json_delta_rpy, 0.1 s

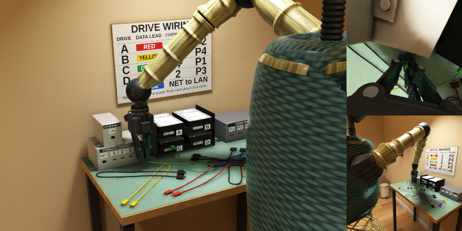R 730 92 48, -5 1 -100, -10 -99 -1, 13. Base. Camera -493 692 619, 82 -49 -30, -52 -85 -3

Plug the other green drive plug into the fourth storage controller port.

{"arm": {"position": {"x": 1.3, "y": -0.3, "z": 0.0}, "grip": 0.07}}
